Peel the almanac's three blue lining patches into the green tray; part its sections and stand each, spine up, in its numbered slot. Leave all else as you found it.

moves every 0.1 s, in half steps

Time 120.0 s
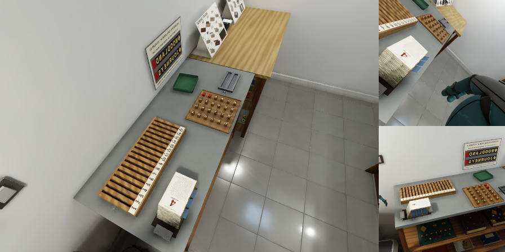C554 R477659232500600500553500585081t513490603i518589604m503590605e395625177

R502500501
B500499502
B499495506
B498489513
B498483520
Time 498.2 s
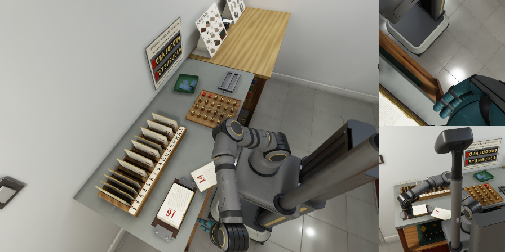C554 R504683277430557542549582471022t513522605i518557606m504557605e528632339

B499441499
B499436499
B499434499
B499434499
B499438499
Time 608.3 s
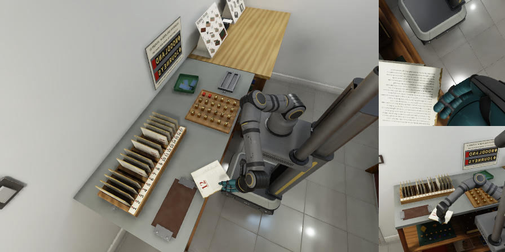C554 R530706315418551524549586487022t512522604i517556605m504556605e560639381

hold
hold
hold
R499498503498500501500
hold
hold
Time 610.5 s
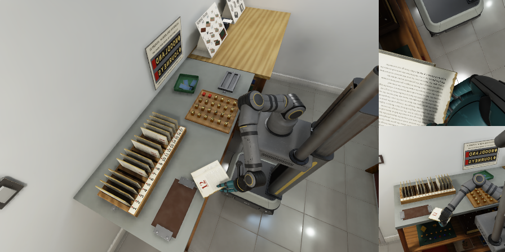C554 R528718318412547510547588495013t512527604i518552605m504553605e559641383

Rt500504500i500496500m500496500
Rt500504500i500496500m500496500
Rt500504500i500495500m500496500
Rt500505500i500497500m500496500
Rt500499500i500501500m500496500
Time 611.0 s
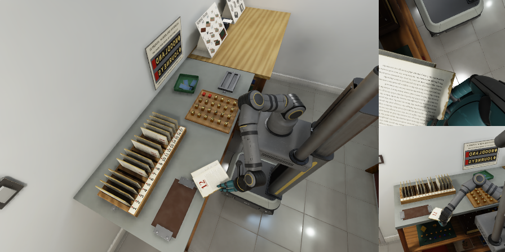C554 R527718318412547510547588495005t512531605i518548606m504548605e559641383

R499488503496504500500
R497472504488510499500t501507498i499496499m500499499
R490450507478520499500t501513496i499492498m500499499e500482533
R480434509466530498500t501517494i499489497m500497498
R469426514457538498500t501514495m500496498
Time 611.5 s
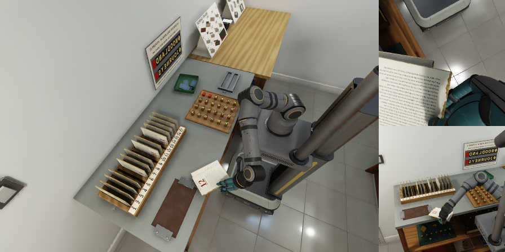C554 R526710318414549514546586479001t513533604i517547606m504547605e559638387

R460426519453542498500
R457430520451544499500i500491496m500496498
R455434521451544499500
R453438522453544498500
R452442525453544498500
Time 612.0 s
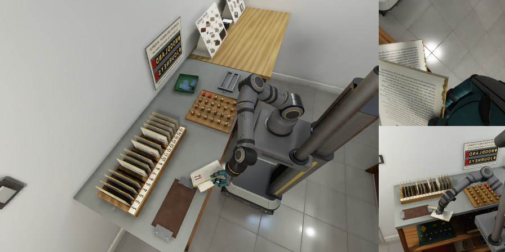C554 R517697322420556521534572439000t513533604i518546605m504546604e560633400

R450444526453544498500
R450446526451542499500
R449448524451542499500
R448450526451542499500e509500549
R452452525454540497500
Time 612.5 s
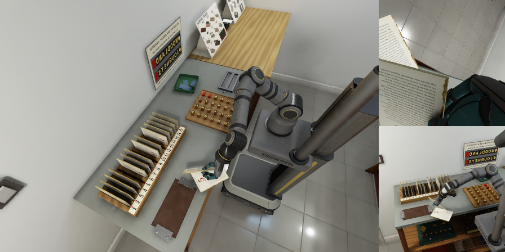C554 R507687327428565524513546412000t513533604i518546605m504546604e563631410

R457460522460536499500
R466468518469528499500
R475476514476522500500
R485484509485514500500
R492490506
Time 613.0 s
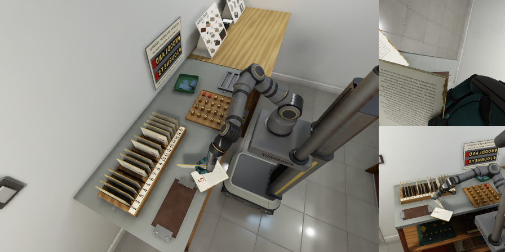C554 R502682330433570523497528404000t513533604i518546605m504546604e564631415

hold
hold
hold
B500501500
B501506500
B502517500
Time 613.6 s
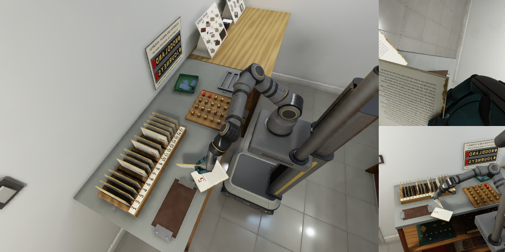C554 R501682330432570523496527404000t513533604i518546605m504546604e564631414

B503530500
B504542500
B505552501
B506560501
B506565500
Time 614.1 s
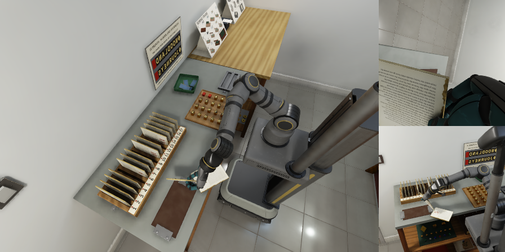C554 R490682310432570522497527404000t513533604i518546605m504546604e553631395

B506568500
B507569500
B507567501
B506563500
B505556500
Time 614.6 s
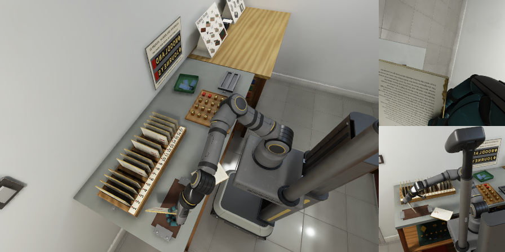C554 R472682280433570523497528404000t513533604i518546605m504546604e535631366

B504546500
B504535501
B502523500
B501511500
hold
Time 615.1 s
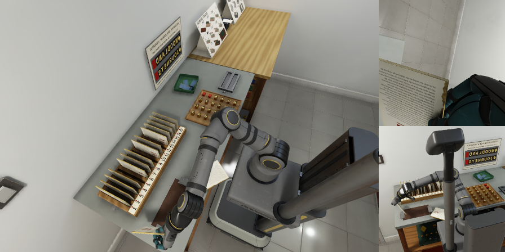C554 R464682266433570523497528404000t513533604i518546605m504546604e527631352

hold
hold
hold
hold
hold
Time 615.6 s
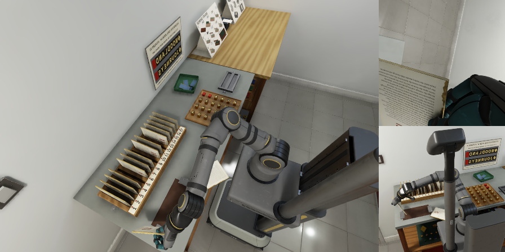C554 R464682266433570523497528404000t513533604i518546605m504546604e527631352

R500498524496504500500
R499498549491508500500
R501498588485514500500
R505498616482516499500
R513498633479518498500e569498611
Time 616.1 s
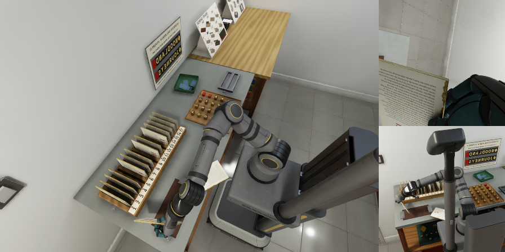C554 R464682277434572522491521403000t513533604i518546605m504546604e532630361

R523498639479518498500e580506615
R532496640479518498500e592514612
R538496639481516498500e602520607
R545496636484516499500e610530599
R551494633486514498500
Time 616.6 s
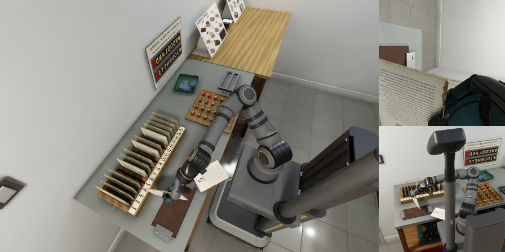C554 R470682304437575519480508402000t513533604i518546605m504546604e550633383

R557492632488512499500
R561490631488512499500
R562490630490510498500
R562488628490510498500
R553486630491508500500
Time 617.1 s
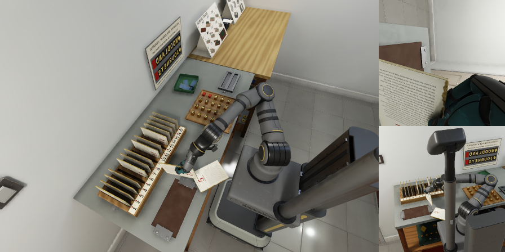C554 R482680330439577518472500404000t513533604i518546605m504546604e576645397

R541484631493508499500
R506486627493506499500e561576512
R468488621e514560511
R426496602497502497500e459538510
R397500587
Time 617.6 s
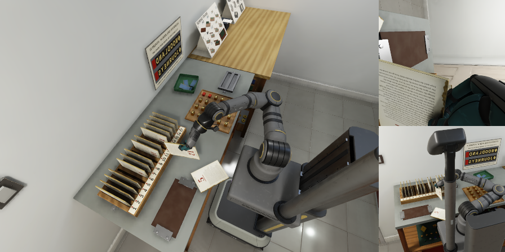C554 R483677354440578517468496405000t513533604i518546605m504546604e587659401

R381504571500502500500
R374506565
R371508560
R372510557
R385510551
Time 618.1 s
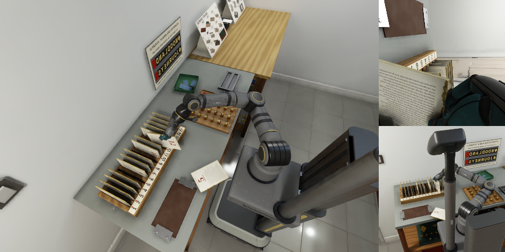C554 R458679368440578517468495405000t512533604i518546605m504546604e567660400

R403508543
R428506531
R450502521
R470500512
hold
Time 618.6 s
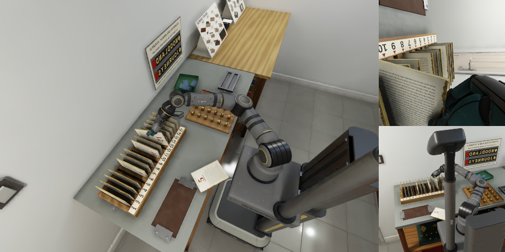C554 R444680374440578517468496405000t512533604i518546605m504546604e554661396

hold
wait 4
R500498500
hold
hold
R500498500505512506500
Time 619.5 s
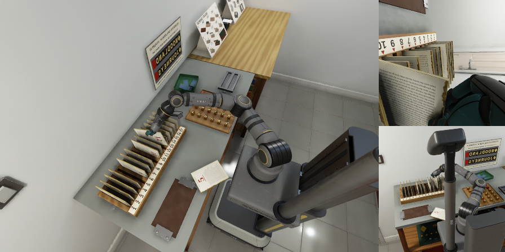C554 R443680375440578517467496406000t512533604i518546605m504546604e554661396

R500498500510520511500e524490509
R500500500510520511500
R500504500506512508500
R498510501
R496514502
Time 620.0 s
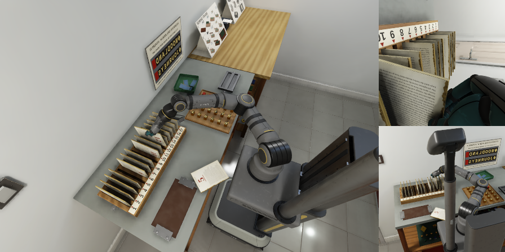C554 R443681375438573527458498409000t512533604i518546605m504546605e557660397

R493522503
R489530505
R489532505502500504500
R491530504504500509500
R500530500506500513500
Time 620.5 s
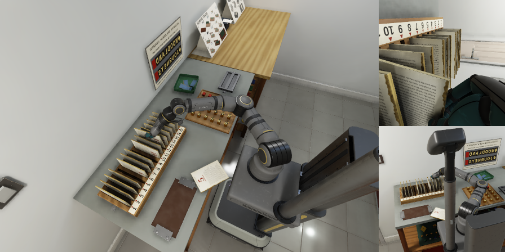C554 R441686376436571528458498409000t512533604i518546605m504546605e556662397

R508534498507500515500
R516542492508500516500
R521544493508500516500
R518534492506500513500
hold
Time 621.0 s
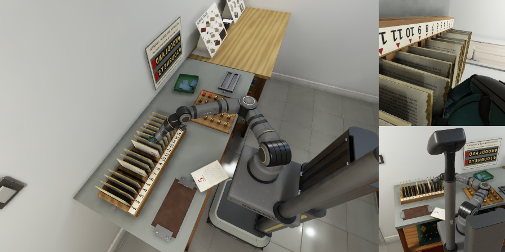C554 R444694375429563531458498409000t512533604i518546605m504546605e562666399

hold
hold
hold
Rt501510496i499494497m500498499
R502498499t500503499i500498499m500499500
Rt500499500i500501500m500501500
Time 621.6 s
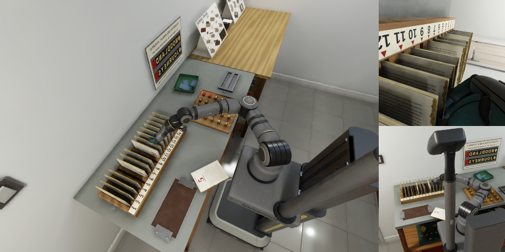C554 R444694374429563531459498409002t512532604i518546605m504547605e563666400

R504494498t500499500i500501500m500501500
R507486497t500498500i500502500m500502500
R513474494t500501500i500499500m500500499
R520466482505496497500t500497500i500503500m500503500
R531464466511492495500t500492500i500508500m500508500
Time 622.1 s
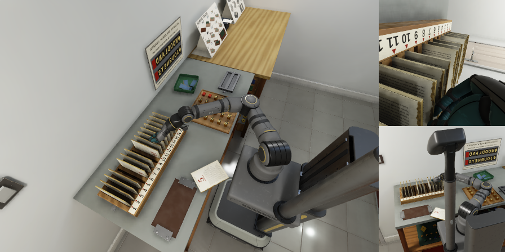C554 R446690373429563531459499409007t512530605i518548605m504549604e565664400

R544466433522484490500i500509500m500508501
R557468405531476486500e506438493
R565474384536472483500e496430486
R570480375540470482500m500501500e486428480
R568486371540470482500
